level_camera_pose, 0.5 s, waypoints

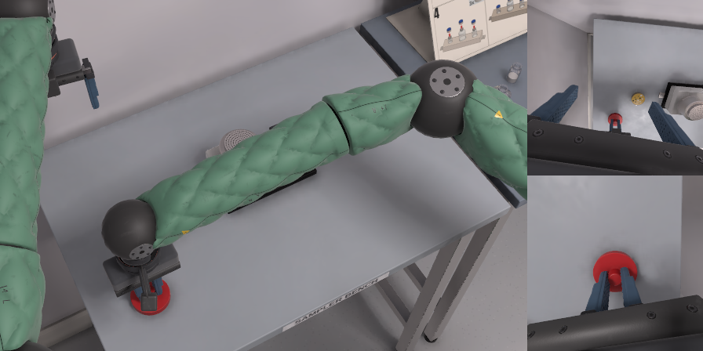R -182 1109 519, 0 100 0, -88 0 -48, 18. L -319 873 721, 0 100 0, 93 0 36, 110. Camera 1135, 1 83 56, 100 -1 0
R454777380500600500412500452018 L420718430500600500593500536110

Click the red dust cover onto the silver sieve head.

R460764388500600500412500452000
